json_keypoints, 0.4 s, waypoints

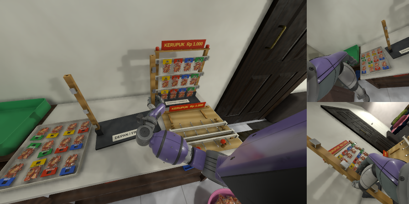R 555 -285 924, 97 -25 3, -25 -96 9, 20, tips 16 29 124, 21 64 126, 5 63 125, -12 61 122. L 356 343 1140, 0 0 -100, -100 0 0, 96, tips 15 12 123, 21 -106 124, 4 -106 125, -13 -107 122. Base. Head -32 40. Camera 172 -45 1276, 65 -41 -64, -53 -85 0
{"right": {"points": [438.9, -255.8, 920.2, 560.1, -266.1, 922.1, 550.2, -304.5, 925.9], "thumb": [15.9, 28.5, 124.3], "index": [20.7, 63.9, 125.5], "middle": [5.0, 62.7, 125.3], "ring": [-12.3, 61.2, 121.6]}, "left": {"points": [356.1, 342.9, 1260.2, 298.0, 342.9, 1140.3, 414.0, 342.8, 1140.1], "thumb": [15.0, 12.0, 123.1], "index": [21.1, -105.7, 124.2], "middle": [4.0, -106.2, 125.3], "ring": [-12.5, -106.9, 121.5]}, "base": [0.0, 0.0, 0.000], "head": [-0.562, 0.699]}

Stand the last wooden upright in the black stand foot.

{"right": {"points": [438.8, -256.0, 921.7, 561.8, -259.2, 921.5, 548.4, -311.7, 926.6], "thumb": [14.9, 21.5, 124.3], "index": [20.7, 70.9, 125.5], "middle": [3.9, 71.5, 125.3], "ring": [-12.3, 72.1, 121.6]}, "left": {"points": [356.2, 342.6, 1259.9, 298.1, 342.6, 1140.0, 414.1, 342.5, 1139.9]}, "base": [0.0, 0.2, 0.000]}
